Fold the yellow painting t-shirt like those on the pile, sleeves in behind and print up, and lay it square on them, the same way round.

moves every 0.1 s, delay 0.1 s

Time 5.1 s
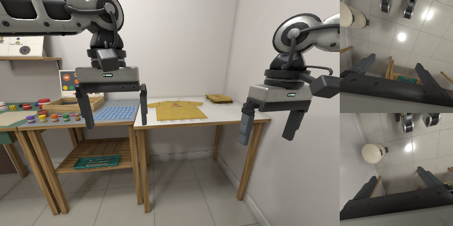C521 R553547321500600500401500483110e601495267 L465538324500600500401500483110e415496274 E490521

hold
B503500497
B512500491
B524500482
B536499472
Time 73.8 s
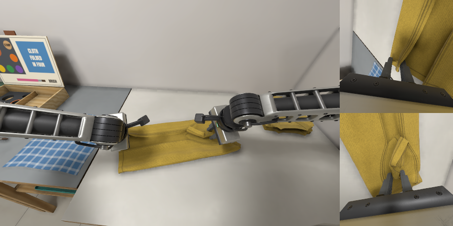C543 R534604331492592539481460590022e607536293 L453606333487579559516561422022e397533281 E488543

R501500497494500499500 L500499497490500498500
R501500496492500498500 L501499496489500497500
R501500493492500498500 L502500493488500497500
R502501491492500498500e497494503 L502501491487500497500e501498500
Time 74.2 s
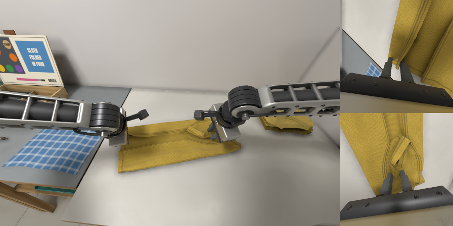C543 R535604329494595530480469593022e606535294 L453605332490588547518548414022e397529281 E488543

R503501490491500498500 L503500490487500498500e500495500
R502499488491500498500 L502499489488500497500e501495500
R503498486490500498500 L503499486488500497500
R503496485490500498500 L503497485488500498500
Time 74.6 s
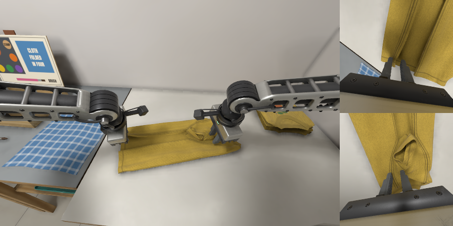C543 R536604324497598518479482596022e605533295 L454605327494595530520531407022e397527281 E488543

R502492488491500498500 L501492487487500498500
R501486492492500498500 L498486489488500498500
R501479496493500499500 L494479492489500498500
R501473498495500499500 L491474494491500498500
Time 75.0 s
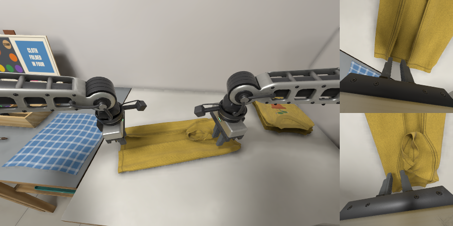C543 R537599320500600504479496598022e604531295 L454601322497599512520513403022e397526280 E488543

R500470499497500499500 L489472497493500498500
R499469500 L487472499495500499500
R499470503499500500500 L486473502496500499500
R499471507 L485474504497500500500
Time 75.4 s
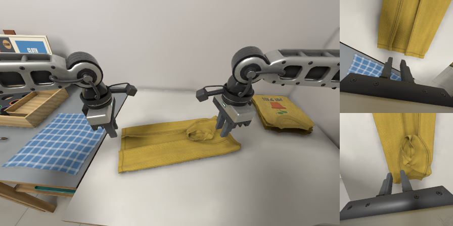C543 R537586320500600501479499598022e604527295 L449589321500600503521503402022e393522277 E488543

R498474508 L486478506498500500500
R498479507 L487483506
R499485506 L490488505
R499490505 L493492504
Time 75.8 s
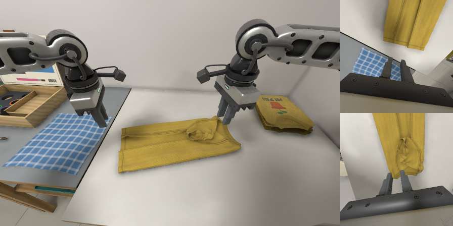C543 R536576323500600500479500598022e603524296 L443580323500600500521500402022e391519274 E488543

R499495503 L497496502
R500498501 L499499501
hold
L500500500499500500500
